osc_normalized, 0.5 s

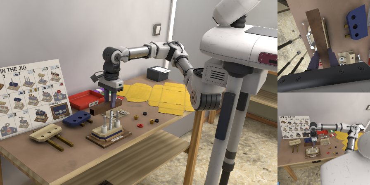R 638 105 972, 0 0 -100, 99 -17 0, 27. Base. Camera -76 1175 1547, 44 -82 -37, -86 -50 9

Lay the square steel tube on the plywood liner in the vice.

[0.002, 0.000, -0.067, 0.005, 0.002, 0.000, 1.00, 0.000, 0.000, 0.000]
